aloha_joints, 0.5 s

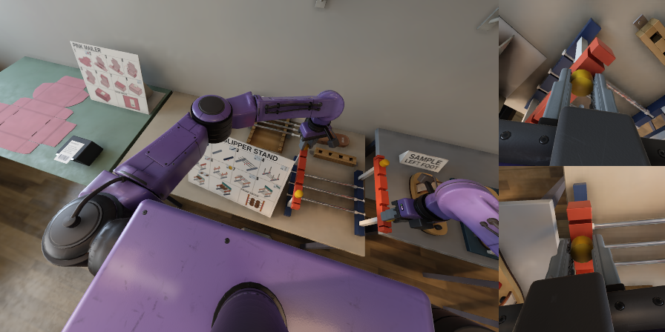R joints 97 102 70 131 -71 -96 -128, 340 -396 188, 0 0 -100, -13 99 0, 26. L joints 85 -6 83 54 -60 -98 121, 541 -89 188, 0 0 -100, 50 -87 0, 26. Torso joints 835. Base. Head 17 63. Camera 110 18 751, 43 13 -89, 30 -96 0
[1.489, -0.107, 1.446, 0.950, -1.045, -1.717, 2.107, 0.28, 1.687, 1.773, 1.219, 2.279, -1.235, -1.684, -2.237, 0.27, 0.835, 0.000, 0.000, 0.000, 0.300, 1.101]

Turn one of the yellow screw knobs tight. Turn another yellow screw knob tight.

[1.415, -0.101, 1.571, 0.951, -1.142, -1.802, 0.918, 0.18, 1.649, 1.771, 1.253, 2.278, -1.234, -1.674, -1.017, 0.18, 0.834, 0.000, 0.000, 0.000, 0.297, 1.099]
